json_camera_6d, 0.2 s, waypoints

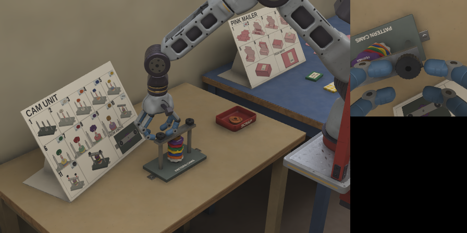R -54 58 1601, -1 87 49, -88 22 -41, 35, tips 19 -25 131, 18 25 131, -18 24 131, -18 -24 130. Base. Camera 1746, 1 -87 -49
{"arm": {"position": [-0.054, 0.058, 1.601], "rotation": [0.468, 0.433, -0.770, -0.883, 0.220, -0.414], "gripper": 0.035, "thumb": [0.019, -0.025, 0.131], "index": [0.018, 0.025, 0.131], "middle": [-0.018, 0.024, 0.131], "ring": [-0.018, -0.024, 0.130]}, "base": [0.000, 0.000, 0.000]}

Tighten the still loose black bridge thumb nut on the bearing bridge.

{"arm": {"position": [-0.060, 0.062, 1.595], "rotation": [0.861, 0.250, -0.443, -0.509, 0.415, -0.754], "gripper": 0.034, "thumb": [0.019, -0.026, 0.131], "index": [0.018, 0.025, 0.131], "middle": [-0.018, 0.025, 0.131], "ring": [-0.018, -0.025, 0.130]}, "base": [0.000, 0.000, 0.000]}
